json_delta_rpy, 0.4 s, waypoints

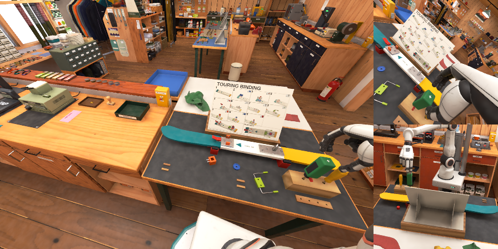R 470 -237 258, 1 -3 -100, 95 32 0, 63, tips 21 24 176, 33 108 178, 9 108 178, -14 57 94, -30 56 85. Base. Camera 17 185 700, 66 25 -70, 36 -93 0

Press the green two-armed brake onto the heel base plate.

{"arm": {"position": {"x": 0.6, "y": 0.2, "z": 0.6}, "rotation": {"roll": 0.2, "pitch": 0.2, "yaw": 0.0}, "grip": 0.48, "thumb": {"thumb_x": 0.0, "thumb_y": -4.0, "thumb_z": 1.0}, "index": {"index_x": -1.0, "index_y": 6.0, "index_z": 1.0}, "middle": {"middle_x": -1.0, "middle_y": -6.0, "middle_z": -3.0}, "ring": {"ring_x": 0.0, "ring_y": 0.1, "ring_z": 0.2}, "little": {"little_x": 0.4, "little_y": 0.0, "little_z": 0.0}}, "base": {"forward": 0.3, "left": 1.0, "turn_left": 0.0}}
